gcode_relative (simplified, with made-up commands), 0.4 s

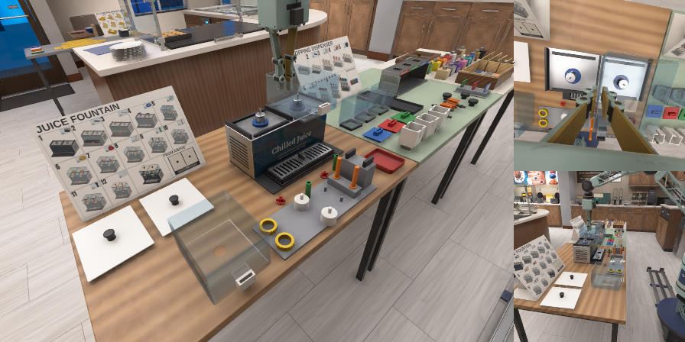R 822 -491 275, -1 -3 -100, -43 -90 3, 12. Base. Camera 518 269 558, 39 -69 -61, -89 -45 -6

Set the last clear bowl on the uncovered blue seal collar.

G91 G1 X0.0 Y0.0 Z3.1 A0.0 B0.0 C0.0 S12.0
